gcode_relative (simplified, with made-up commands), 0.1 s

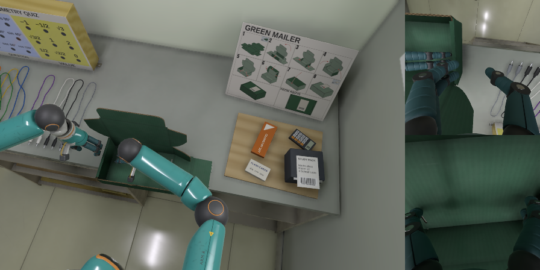R 517 41 852, 15 6 -99, -6 100 5, 126, tips 0 -95 132, 12 94 135, -12 93 135. L 492 213 956, 3 -7 -100, -8 99 -7, 48, tips 0 32 146, 12 -32 147, -12 -33 147. Base. Camera 229 -230 1855, 41 7 -91, 23 -97 3

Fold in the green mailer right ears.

T1 G91 G1 X0.2 Y-2.0 Z1.2 A-0.7 B0.3 C-1.1 S126.1
T1 M100 (thumb) 0.0 3.3 2.3
T1 M100 (index) 0.0 -2.9 2.1
T1 M100 (middle) 0.0 -1.9 1.2
T2 G91 G1 X5.7 Y4.2 Z-1.0 A-4.0 B-0.7 C-0.1 S26.4
T2 M100 (thumb) 0.0 -4.7 0.1
T2 M100 (index) 0.0 4.4 0.1
T2 M100 (middle) 0.0 5.4 0.1
